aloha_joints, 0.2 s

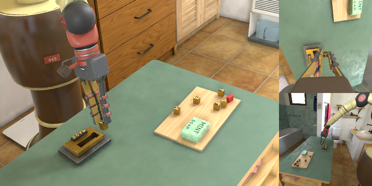R joints -5 17 58 59 1 31 -113, 719 64 909, 25 3 -97, 86 44 24, 17. Torso joints 280. Camera 1577 -100 1592, -78 25 -58, 35 93 -7
[-0.086, 0.300, 1.019, 1.029, 0.026, 0.532, -1.969, 0.13, 0.280]

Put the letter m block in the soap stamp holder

[-0.028, 0.454, 0.903, 0.930, 0.004, 0.779, -2.010, 0.10, 0.280]
